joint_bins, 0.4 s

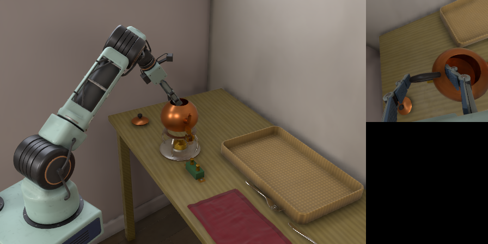R joints 0 53 41 74 -72 57 -90, 727 178 199, 50 -21 -84, -46 -89 -6, 91. Torso joints 362. Base. Camera -384 -739 935, 68 53 -51, 62 -79 1

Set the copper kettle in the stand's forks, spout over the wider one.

129 128 127 131 127 126 129 151 128 128 128 128
